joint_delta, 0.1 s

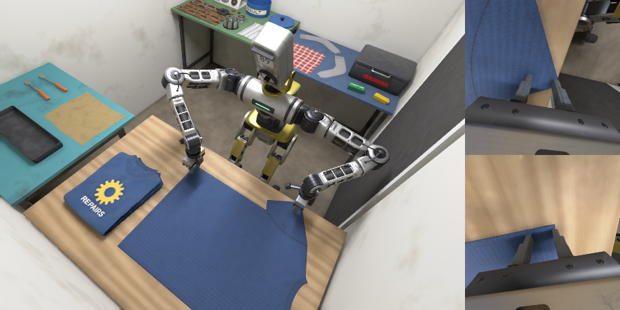R joints 110 32 -127 103 -78 62 -29, 434 -153 804, -1 0 -100, -100 -1 1, 40. L joints 89 88 -101 126 83 -80 -51, 313 359 804, 0 0 -100, -100 0 0, 40. Torso joints 316. Base. Camera 941 313 1841, -53 -28 -80, -56 83 8

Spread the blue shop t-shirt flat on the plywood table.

R494497499494498497499500 L495498497497495507500500 B500500500
